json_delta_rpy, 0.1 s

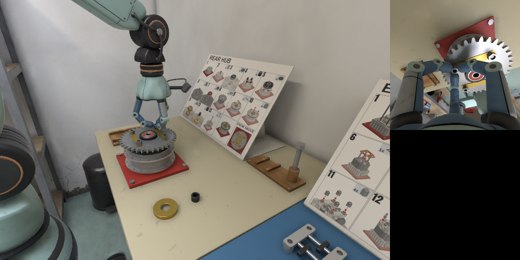R 312 43 96, 0 0 -100, -82 -57 0, 13, tips 0 -14 133, 12 7 133, -13 7 133. Base. Camera 108 -483 345, 49 76 -42, 84 -54 1

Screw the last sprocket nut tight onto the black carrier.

{"arm": {"position": {"x": 0.0, "y": 0.0, "z": 0.4}, "rotation": {"roll": 0.0, "pitch": 0.0, "yaw": 12.2}, "grip": 0.13, "index": {"index_x": 1.1, "index_y": 0.1, "index_z": 0.2}}}
